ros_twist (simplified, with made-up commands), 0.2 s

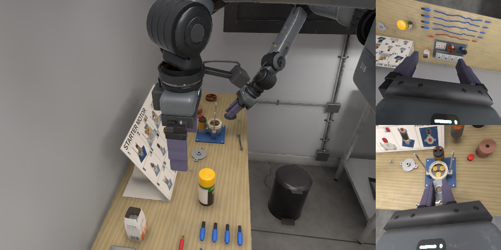R 442 -310 123, 63 12 -76, 19 -98 0, 20. L 518 322 479, 0 0 -100, 0 100 0, 94. Base. Camera 440 679 797, 15 -78 -60, -98 -17 -3

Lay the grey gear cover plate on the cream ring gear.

right_twist: {linear: {x: 0.099, y: 0.013, z: -0.028}, angular: {x: -0.01, y: -0.01, z: 0.03}}
right_gripper: {position: 0.000}
left_twist: {linear: {x: 0.000, y: 0.000, z: 0.000}, angular: {x: 0.00, y: 0.00, z: 0.00}}
left_gripper: {position: 0.094}
cmd_vel: {linear: {x: 0.000, y: 0.000}, angular: {z: 0.00}}
